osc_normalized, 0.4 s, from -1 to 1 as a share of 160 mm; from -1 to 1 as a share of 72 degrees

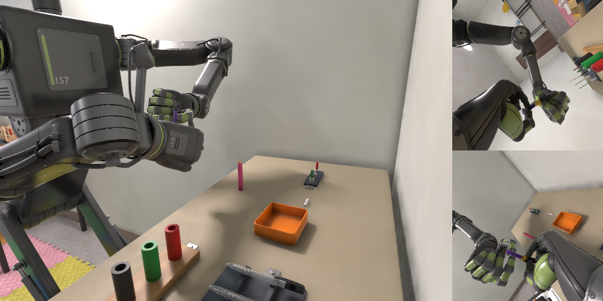R 453 -47 975, -73 64 -22, 68 66 -33, 0, tips 11 36 105, 19 55 108, 6 45 63, -10 43 56, -22 41 51. L 460 -53 1020, 80 -60 5, 60 79 -8, 0, tips 18 -35 106, 20 -53 108, 6 -44 67, -10 -40 59, -21 -40 54. Base. Camera 786 -435 1087, -47 84 -27, 88 48 -4

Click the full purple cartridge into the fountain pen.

[0.000, 0.000, 0.000, 0.000, 0.000, 0.000, 1.00, 0.000, 0.000, 0.000, 0.000, 0.000, 0.000, 0.000, 0.000, 0.000, 0.000, 0.000, 0.000, 0.000, 0.000, 0.000, -0.023, -0.003, 0.004, 0.000, 0.000, 0.000, 1.00, 0.000, 0.000, 0.000, 0.000, 0.000, 0.000, 0.000, 0.000, -0.019, 0.001, -0.007, -0.014, -0.003, -0.005, -0.007, 0.000, 0.000, 0.000]
